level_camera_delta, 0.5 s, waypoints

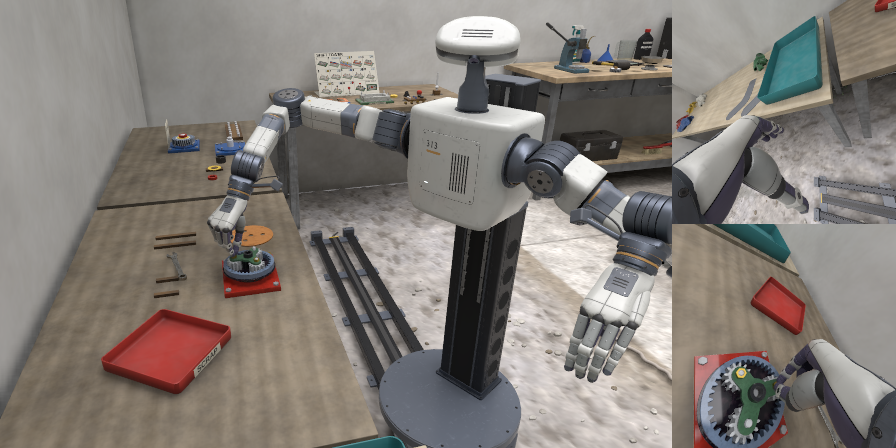R -268 622 1129, -1 100 0, -48 -1 -88, 0, tips 16 40 123, 17 52 124, 7 45 63, -10 43 56, -22 41 51. L 392 517 622, 0 100 0, 72 0 69, 96, tips 15 12 123, 21 -106 124, 4 -106 125, -13 -107 122, -28 -104 102. Base. Camera 705, 0 44 90, 100 1 0

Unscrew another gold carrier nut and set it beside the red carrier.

R502497501501542499508t499491502i498512502m500499508r500498507l501498509 L500500500 B500500500
